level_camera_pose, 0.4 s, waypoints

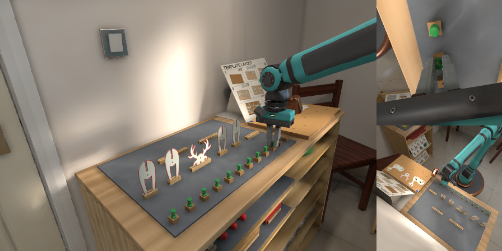R 273 342 687, 0 100 0, -76 0 66, 12. Base. Camera 377, -2 35 94, 100 6 0
R568585422500600500424500566012 B500500500

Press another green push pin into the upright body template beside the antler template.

R568582422500600500424500566000
